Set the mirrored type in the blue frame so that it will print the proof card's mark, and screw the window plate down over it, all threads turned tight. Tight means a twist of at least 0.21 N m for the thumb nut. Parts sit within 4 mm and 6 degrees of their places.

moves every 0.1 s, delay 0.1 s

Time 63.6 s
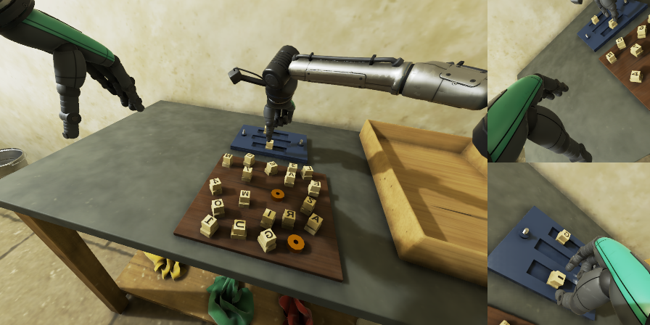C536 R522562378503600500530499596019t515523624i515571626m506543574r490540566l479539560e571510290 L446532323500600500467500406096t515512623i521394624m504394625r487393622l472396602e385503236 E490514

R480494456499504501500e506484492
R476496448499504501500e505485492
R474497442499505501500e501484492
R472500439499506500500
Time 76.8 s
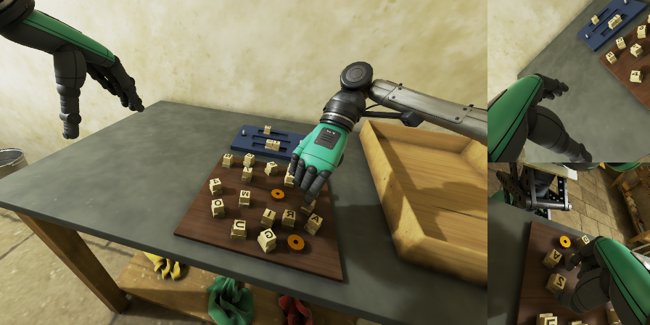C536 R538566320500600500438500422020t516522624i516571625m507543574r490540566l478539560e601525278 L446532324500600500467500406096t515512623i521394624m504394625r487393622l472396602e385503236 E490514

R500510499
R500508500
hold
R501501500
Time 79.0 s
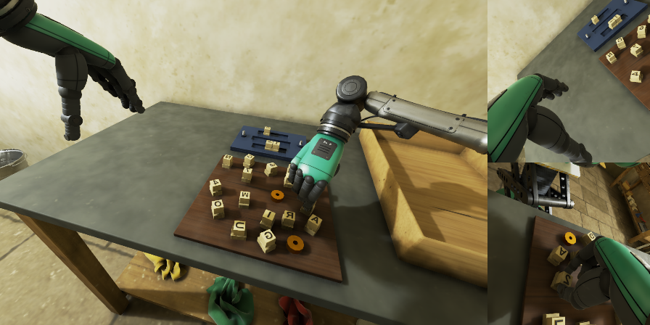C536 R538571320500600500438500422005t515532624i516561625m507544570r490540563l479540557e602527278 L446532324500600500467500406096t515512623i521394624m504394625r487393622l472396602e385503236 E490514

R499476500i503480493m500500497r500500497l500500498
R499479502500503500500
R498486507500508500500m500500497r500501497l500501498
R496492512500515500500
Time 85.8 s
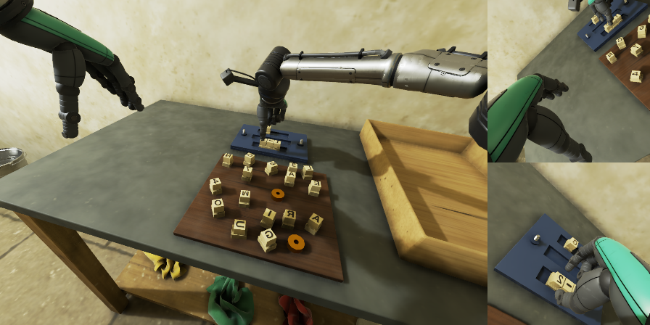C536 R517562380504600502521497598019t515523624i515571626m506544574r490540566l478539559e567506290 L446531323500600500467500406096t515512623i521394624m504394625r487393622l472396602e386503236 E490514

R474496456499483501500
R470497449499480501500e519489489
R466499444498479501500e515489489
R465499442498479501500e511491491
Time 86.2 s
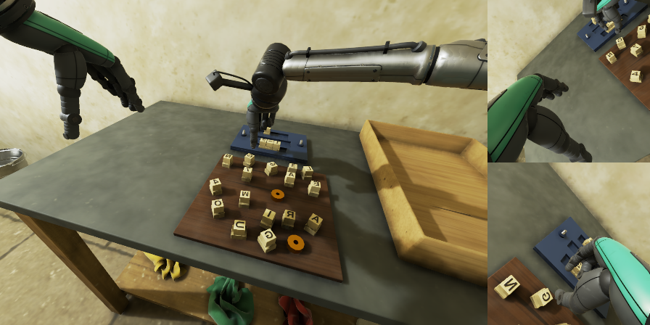C536 R507560364502600503499497600019t515523624i515571626m506544574r490540566l478539559e574502286 L446532324500600500467500406096t515512623i521394624m504394625r487393622l472396602e385503236 E490514

R466501444498479501500e509495494
R470501450498481501500e506497496
R475503458498484501500e502498498
R481506467498487501500
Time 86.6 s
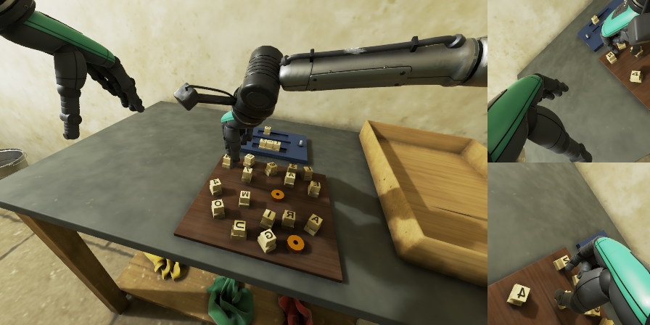C536 R493561342501600502471499596019t515523624i515571626m506544574r490540566l478539559e578499283 L446532324500600500467500406096t515512623i521394624m504394625r487393622l472396602e385503236 E490514

R486508477499491501500
R492508486499495500500
R496504494
R499501498500499500500
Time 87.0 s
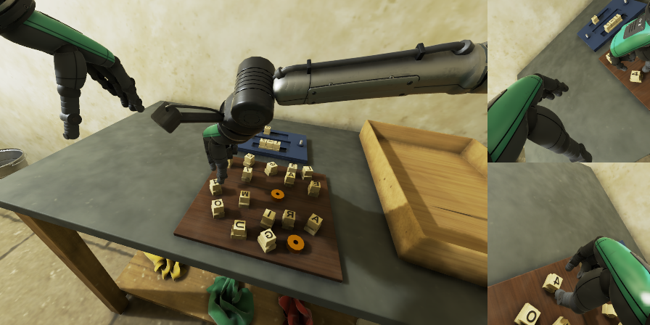C536 R487564332500600500459500591019t515523624i515571626m506544574r490540566l478539559e578499283 L446532324500600500467500406096t515512623i521394624m504394625r487393622l472396602e385503236 E490514

hold
hold
R500504501
R499508502499501501500
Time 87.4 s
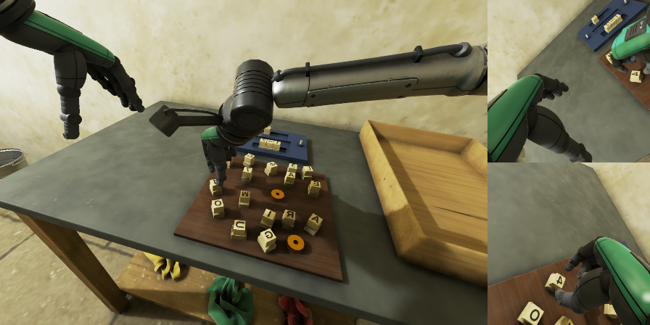C536 R487564331500600500458500591019t515523624i515571626m506544574r490540566l478539559e578499283 L446532324500600500467500406096t515512623i521394624m504394625r487393622l472396602e385503236 E490514

R499512502
R500513500
R500512499
R500508500
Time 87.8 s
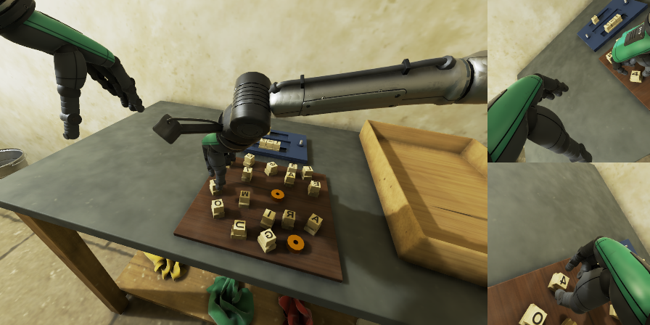C536 R487568332500600499459500591019t515523624i515571626m506544574r490540566l478539559e577501284 L446532324500600500467500406096t515512623i521394624m504394625r487393622l472396602e385503236 E490514

R500503500
hold
hold
hold
hold
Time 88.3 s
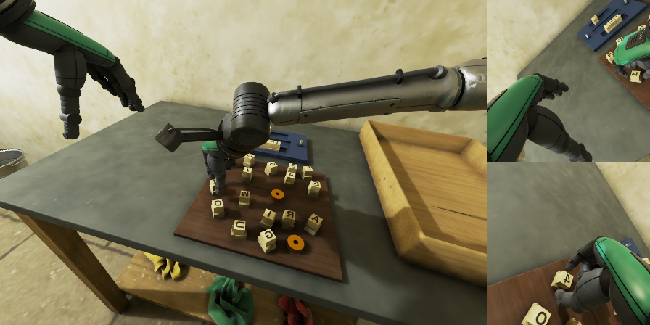C536 R487570332500600499458500591019t515523624i515571626m506544574r490540566l478539559e577502285 L446532324500600500467500406096t515512623i521394624m504394625r487393622l472396602e385503236 E490514

Rt500503500i500496500
Rt500505500i500493500
hold
Rt500504500i500493499
Rt499504500i500493500
Rt499504500i500494500
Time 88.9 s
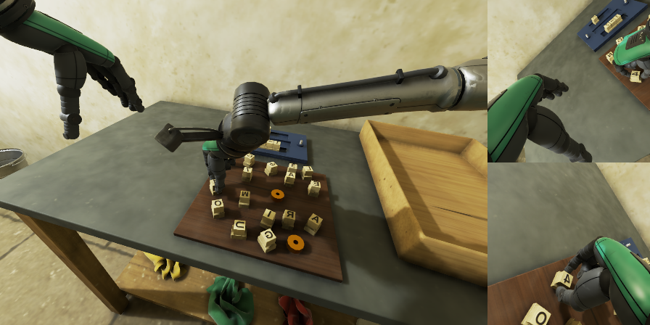C536 R487570332500600499458500591011t515528624i516564626m506544574r490540566l478539559e577502285 L446532324500600500467500406096t515512623i521394624m504394625r487393622l472396602e385503236 E490514

Rt500502500i500499500
Rt501507498i501493497m500500499r500500499
Rt502514495i503486494m500500497r500500497l501500498
Rt502520493i503480492
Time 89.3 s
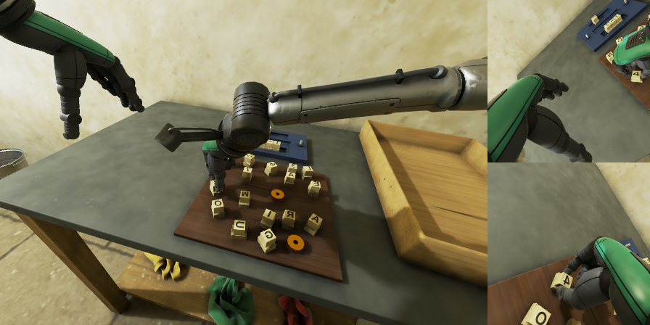C536 R487570332500600499459500591008t515529625i515561626m506544574r490540566l478539559e577502285 L446532324500600500467500406096t515512623i521394624m504394625r487393622l472396602e385503236 E490514

R500499500m500500497r500500497l501501497
R500491500m500500497r500500497e499494497
R500483500i503482493m500500497l501500498
R500477499m500500497r500500497l500500498
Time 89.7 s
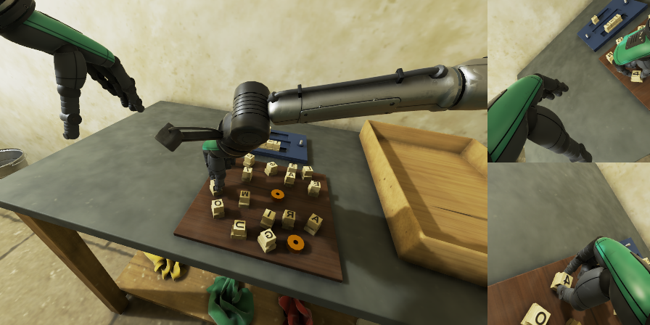C536 R487569332500600499458500591006t515530624i516560625m506544570r490540562l479540556e577501285 L446532324500600500467500406096t515512623i521394624m504394625r487393622l472396602e385503236 E490514

R501477500500501500500
R506481505500502500500m500500497r500501497l500500498
R511487511500504500500
R518492518500507500500m500500497r500501497l500501498
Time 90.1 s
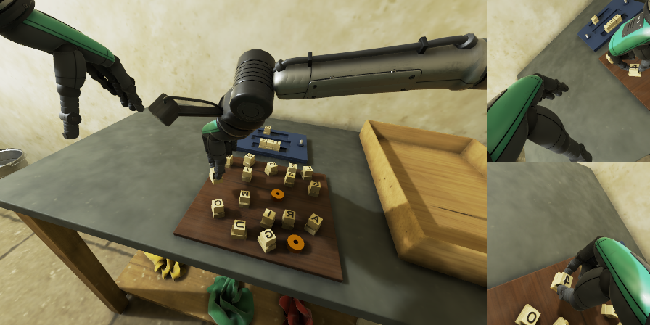C536 R487561332499600500460500591006t515530624i516560625m507544567r490540560l479540554e578499283 L446532324500600500467500406096t515512623i521394624m504394625r487393622l472396602e385503236 E490514

R523494524500510500500e506498496
R530496530500513499500m500500497r500501498l500501498
R536497535500515499500
R541498540500516500500
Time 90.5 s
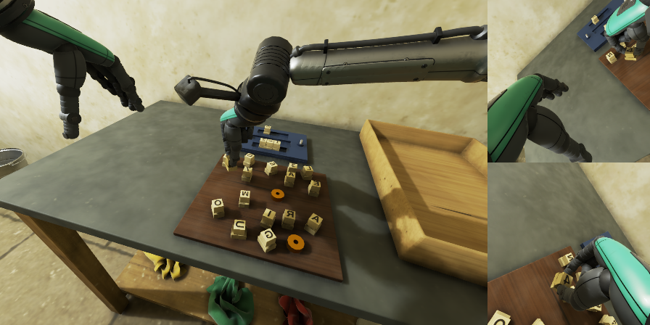C536 R496558341499600499472501596006t515530624i516560625m507544564r490541557l478541552e581498281 L446532323500600500467500406096t515512623i521394624m504394625r487393622l472396602e385503236 E490514

R543499543501517500500m500501499r499501499e506505500
R545500544501518499500e502505502
R544500544501518499500e498505504
R541501541500517500500e496507506
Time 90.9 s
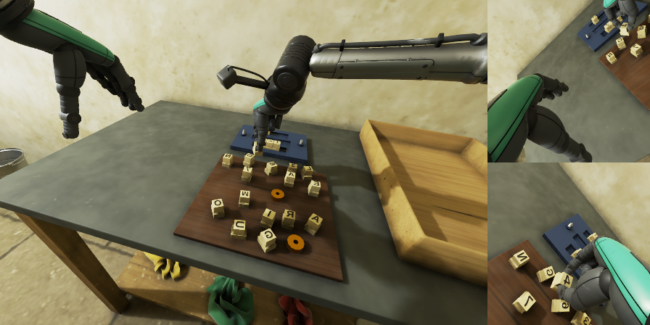C536 R514558358500600500495500600007t515530624i516560625m507545562r490542556l478541551e583501282 L446531323500600500467500406096t515512623i521394624m504394625r487393622l472396602e385503236 E490514

R537502537500515500500e494506506
R531504531501513500500e494506506
R526506526501511499500e493506506
R518507518501508499500
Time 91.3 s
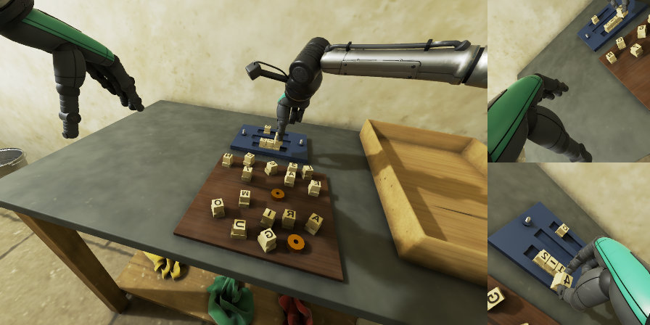C536 R529559373499600499517501599007t515530624i516560625m507545562r489542556l478541551e582504284 L446531323500600500467500406096t515512623i521394624m504394625r487393622l472396602e385503236 E490514

R512508512500505499500
R506506506
hold
R500499500501500500500
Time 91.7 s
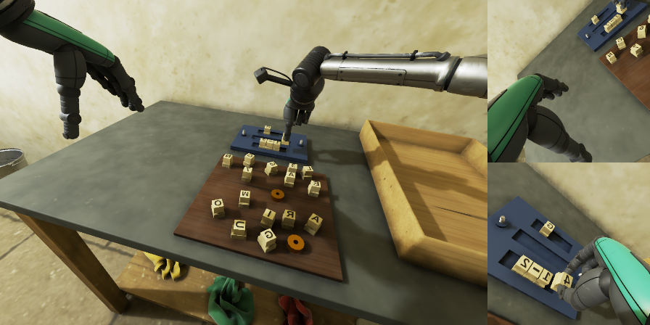C536 R535562379500600499525501597007t515530624i516560625m507545562r489542556l478541551e580506286 L446532324500600500467500406096t515512623i521394624m504394625r487393622l472396602e385503236 E490514

hold
hold
R501501500501503500500
R501502500501505499500e499504502
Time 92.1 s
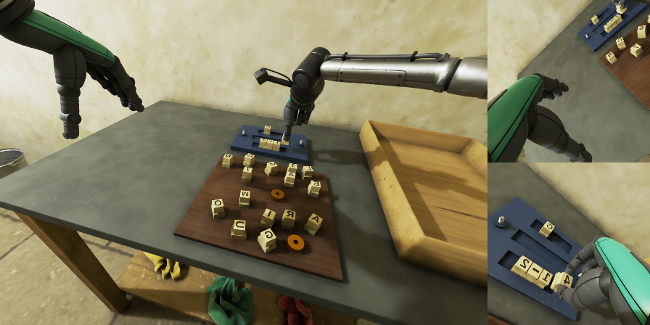C536 R535562379500600500525500597007t515530624i516560625m507545562r489542556l478541551e580506286 L446532324500600500467500406096t515512623i521394624m504394625r487393622l472396602e385503236 E490514

R500507499
R500512499t503519494r500501500
R500513500
R500510500
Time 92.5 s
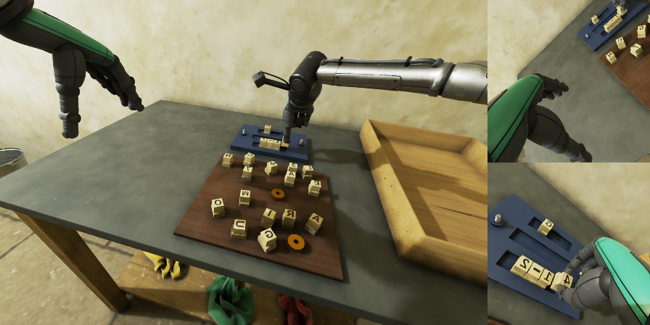C536 R535565379501600501529499596007t515530624i516560625m507545562r489543556l478541551e580508287 L446531323500600500467500406096t515512623i521394624m504394625r487393622l472396602e385503236 E490514

R498506500
R497503500
hold
R499500500
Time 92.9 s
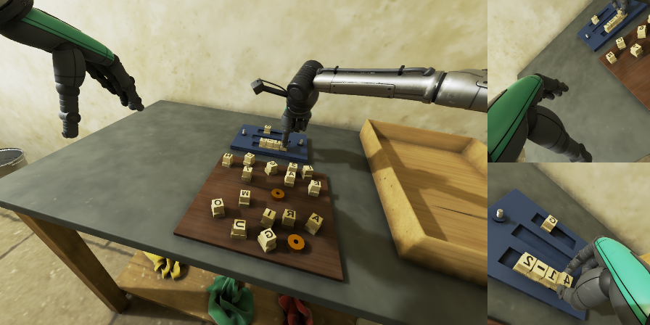C536 R535568379501600500529499596007t515530624i516560625m507545562r490543556l478541551e579509287 L446531323500600500467500406096t515512623i521394624m504394625r487393622l472396602e385503236 E490514

R500502500
R500504500
R500505499
R500504499
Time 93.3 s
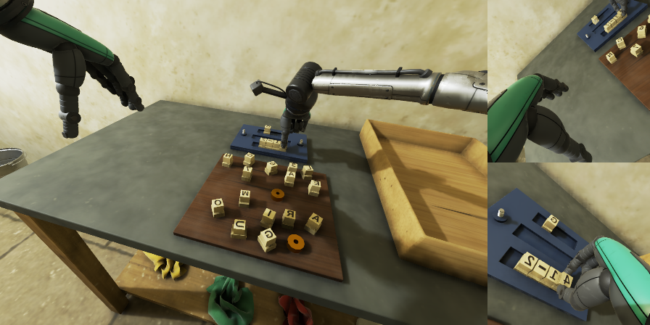C536 R535569379501600501529499596007t515530624i516560625m507545562r490543556l478541551e579509288 L446531323500600500467500406096t515512623i521394624m504394625r487393622l472396602e385503236 E490514

hold
R500501500
hold
hold
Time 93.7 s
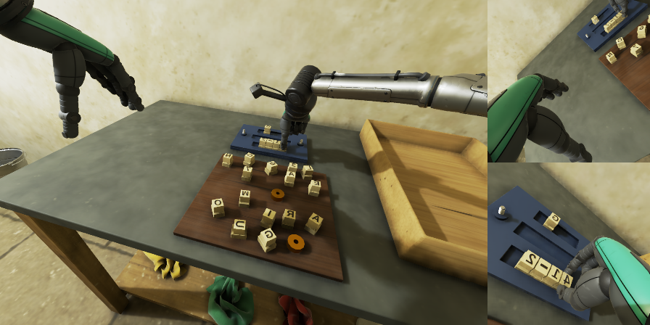C536 R535570379501600501529499596007t515530624i516560625m507545562r490543556l478541551e579510288 L446531323500600500467500406096t515512623i521394624m504394625r487393622l472396602e385503236 E490514

hold
Rt501510497i501491497
Rt500499500i500499500
R500499500i500501500
Rt500498500i500501500
Rt500498500i500502500
Rt500498500i500502500
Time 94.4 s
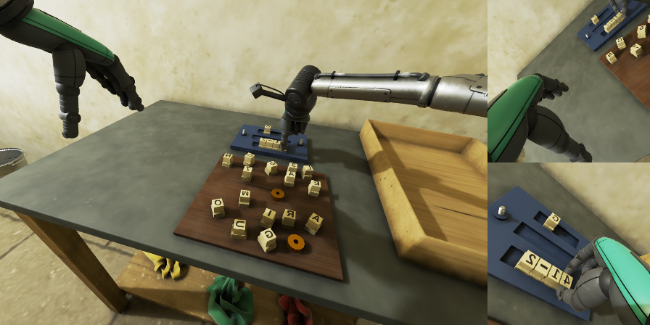C536 R535570379501600500529499596011t515528624i515562625m507545562r490543556l478541551e579510288 L446531323500600500467500406096t515512623i521394624m504394625r487393622l472396602e385503236 E490514

Rt500494500i499508500m500499504r500498503l500500502
Rt500495500r500497504l500499503
Rt500497500i500506500m500499508r500498507l501498506
Ri500503500
Rm499500506r500499503l500500503
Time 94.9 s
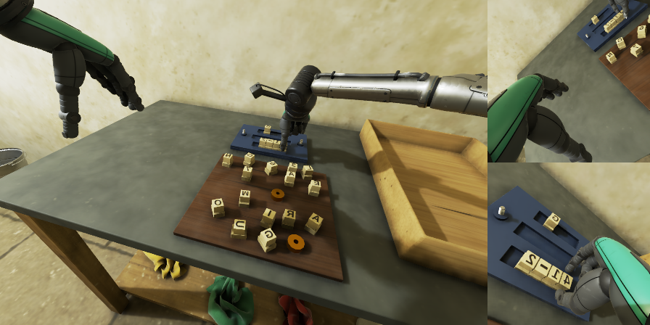C536 R535570379501600501529499596019t515523624i515569625m507544567r490540560l478540554e579510288 L446531323500600500467500406096t515512623i521394624m504394625r487393622l472396602e385503236 E490514

Rm499499504r500500502l500500502
Rm500500502r500500502
R500499499m500500502r500500502
R500497499r500500502l501500501
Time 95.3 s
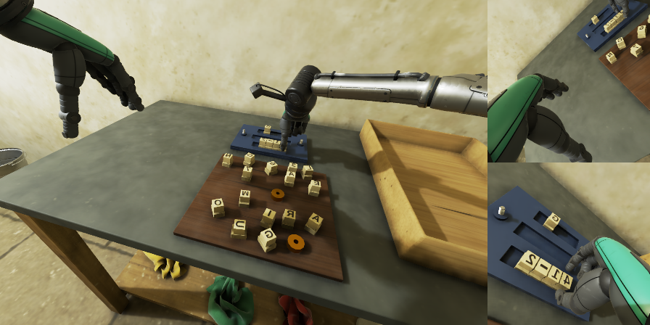C536 R535570379501600501529499596019t515523624i515571625m506543573r490540564l478540558e579510288 L446531323500600500467500406096t515512623i521394624m504394625r487393622l472396602e385503236 E490514

R500495499
R500491500
R500485500l500500501
R499482497
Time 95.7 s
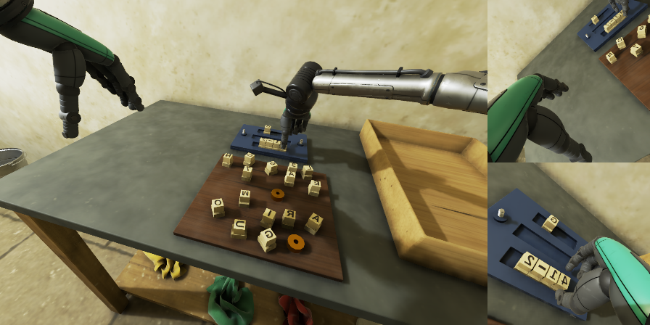C536 R535568379501600501529499596019t515523624i515571625m506543574r490540566l479540559e579509287 L446531323500600500467500406096t515512623i521394624m504394625r487393622l472396602e385503236 E490514

R498483492500501500500
R496487483
R493490474500502500500
R490493463500503500500
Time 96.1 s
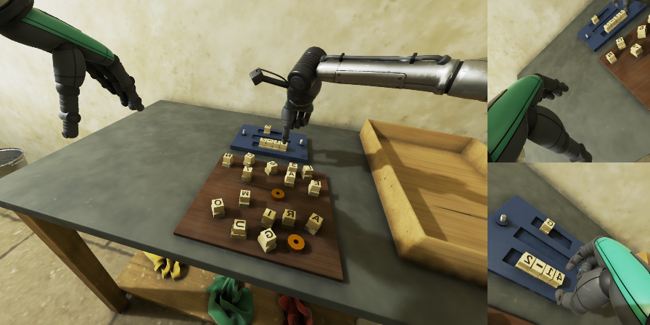C536 R533562375501600501530499595019t515523624i515571625m506543574r490540566l478539560e581507286 L446531323500600500467500406096t515512623i521394624m504394625r487393622l472396602e385503236 E490514

R488494453499503500500e515487486
R485497445499504501500e517493487
R484498439499504501500e516497489
R483500436499505500500
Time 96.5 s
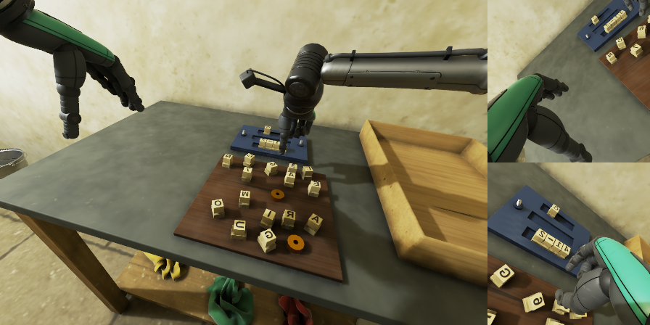C536 R528560356500600501535499594019t515523624i515571625m506543574r490540566l478539560e587503281 L446531324500600500467500406096t515512623i521394624m504394625r487393622l472396602e385503236 E490514

R482499435499505500500
R482501436499505500500
R484502439499504500500e498489495
R486503446498503500500e494488496
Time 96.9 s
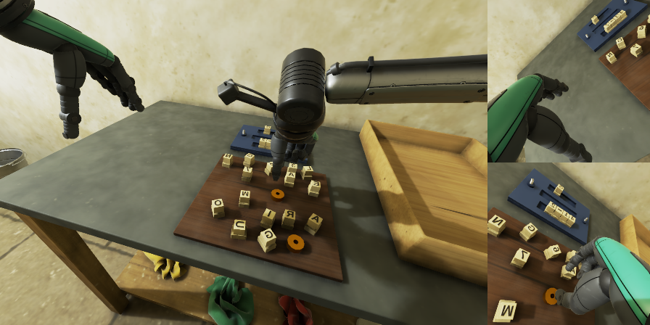C536 R521560330500600502541499591019t515523624i515571625m506543574r490540566l478539560e591501278 L446532324500600500467500406096t515512623i521394624m504394625r487393622l472396602e385503236 E490514

R488504454498503500500
R490507464498503500500
R492507475
R496507484499501500500
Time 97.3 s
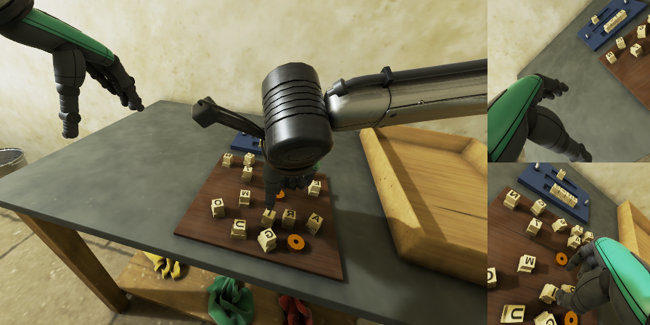C536 R516562313500600501544499590019t515523624i515571625m506543574r490540566l478539560e588497276 L446531323500600500467500406096t515512623i521394624m504394625r487393622l472396602e385503236 E490514

R498504493
hold
hold
hold
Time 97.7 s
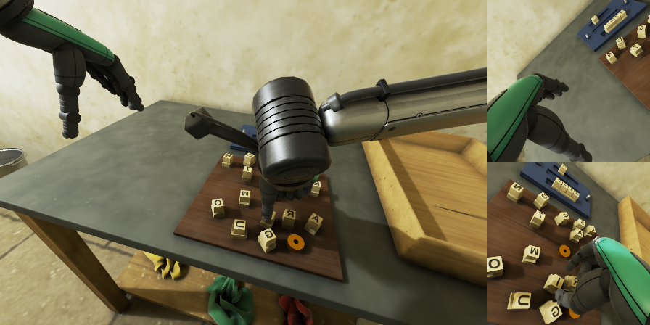C536 R515563310500600500545500589019t515523624i515571625m506543574r490540566l478539560e587497277 L446531323500600500467500406096t515512623i521394624m504394625r487393622l472396602e385503236 E490514

R499504500500501500500
R499509500
R499513500
R499514499
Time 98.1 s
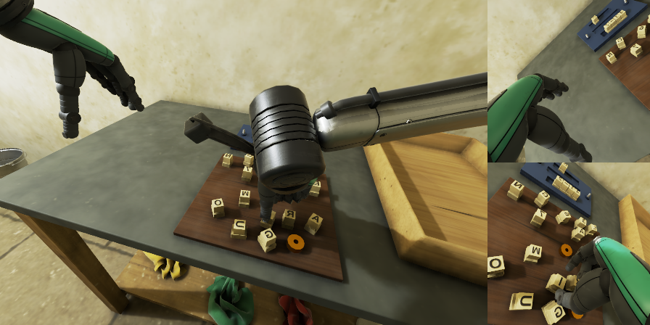C536 R515566311500600500546500589019t515523624i515571625m506543574r490540566l478539560e586498278 L446531323500600500467500406096t515512623i521394624m504394625r487393622l472396602e385503236 E490514

R500511499499500500500
R500507499
R500503500
hold
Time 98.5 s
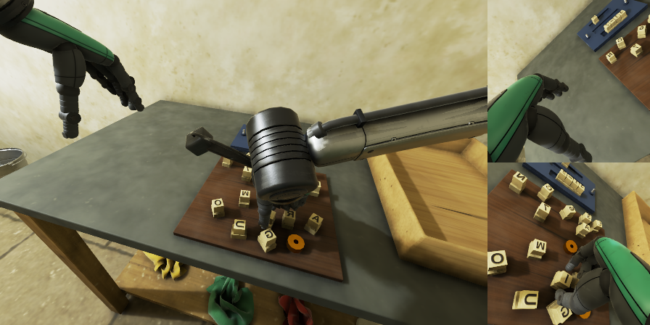C536 R515570310500600499546501589019t515523624i515571625m506543574r490540566l478539560e585500280 L446531323500600500467500406096t515512623i521394624m504394625r487393622l472396602e385503236 E490514

R500500500
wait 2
Rt500504500i500495500
hold
Ri500495500
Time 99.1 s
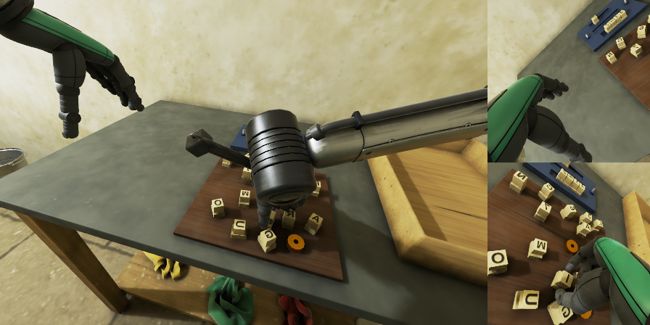C536 R514570310500600499546501589017t515525624i515569625m506543574r490540566l478539560e585500280 L446531323500600500467500406096t515512623i521394624m504394625r487393622l472396602e385503236 E490514

Rt500503500i500495500
Rt500503500i500495500
Rt500503500i500495500
Rt500503500i501494500
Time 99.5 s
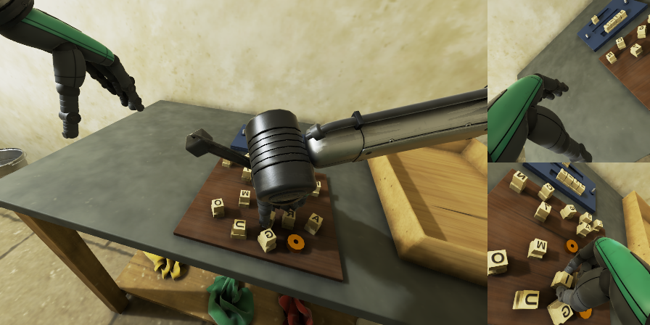C536 R514570310500600499546501589010t515528624i515563626m506543574r490540566l478539560e585500280 L446531323500600500467500406096t515512623i521394624m504394625r487393622l472396602e385503236 E490514

Rt500504500i501494500
Rt500503499i501496498
Rt501511497i502489496m500500498r500500498l500500498
Rt502518494i503483493m500500497r500500497l501500497
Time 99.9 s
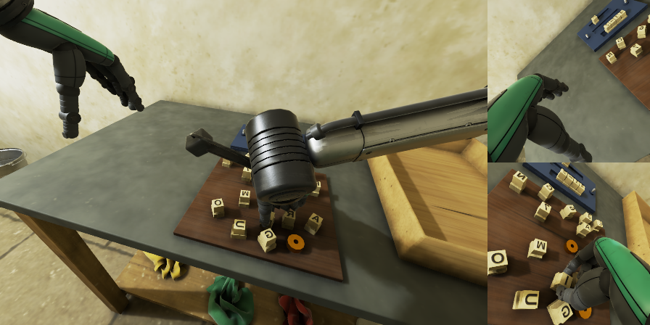C536 R514570310500600500546501589008t515529624i516561626m506544574r490540566l478539560e585500280 L446531323500600500467500406096t515512623i521394624m504394625r487393622l472396602e385503236 E490514

Rt502520494i503482493
R500495500i503481493m500500497r500500497l501501497e499494497
R500486500i502481493m500500497r500500497
R500479500m500500497l500500498
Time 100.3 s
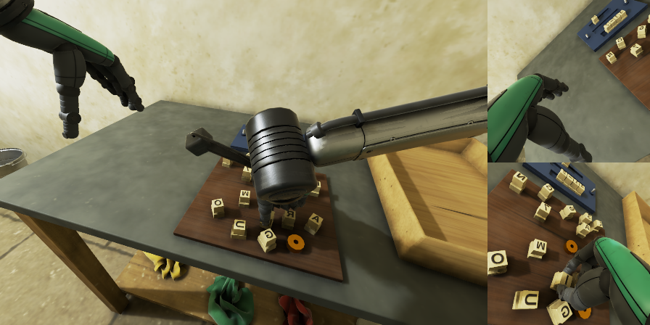C536 R514569310500600499546501589006t515531624i518560625m506544570r490540562l479540556e585499280 L446532323500600500467500406096t515512623i521394624m504394625r487393622l472396602e385503236 E490514

R501476500m500500497r500500497l500500498
R501479504
R503485512m500500497r500501497l500501498
R505491521501499500500
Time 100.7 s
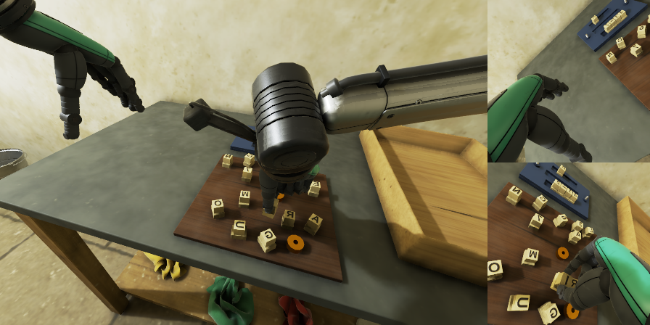C536 R515561312500600499546501589006t515531624i516560625m506544567r490540559l479540554e587497277 L446532324500600500467500406096t515512623i521394624m504394625r487393622l472396602e385503236 E490514

R507494530501497500500m500500497r500501498l500501498
R510495539500496500500e507505499
R512496548500496500500e504506501
R513497555501496500500m500501498r500501499e502508504
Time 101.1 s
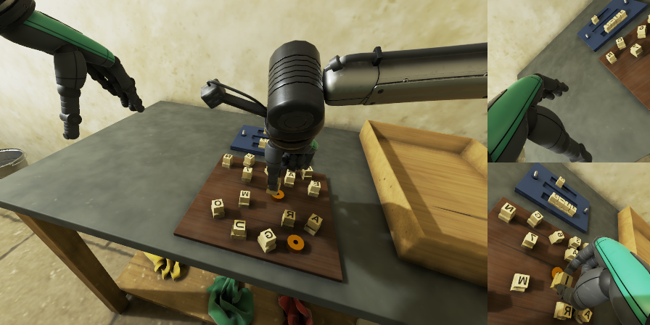C536 R518558325500600499542501591006t515531624i516560625m506544564r490541557l478541552e589499277 L446532324500600500467500406096t515512623i521394624m504394625r487393622l472396602e385503236 E490514

R514499560501495500500e499510507
R515499562501495500500e496509508
R516500563501495500500t503519494r500501499e491510511
R515500563501495500500e489511512
